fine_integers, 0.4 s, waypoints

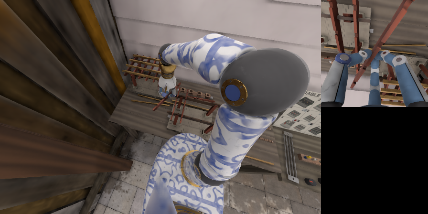R 370 242 306, -3 -4 -100, 41 91 -5, 4, tips 0 -15 146, 6 5 146, -7 5 145. Base. Camera 3 170 825, 47 14 -87, 29 -96 0
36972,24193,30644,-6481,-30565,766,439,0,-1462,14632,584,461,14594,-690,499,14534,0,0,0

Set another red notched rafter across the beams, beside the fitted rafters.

38574,10799,27642,-417,-31314,1238,0,0,-803,14299,-111,-119,14115,-32,88,14148,-4,-16,-2
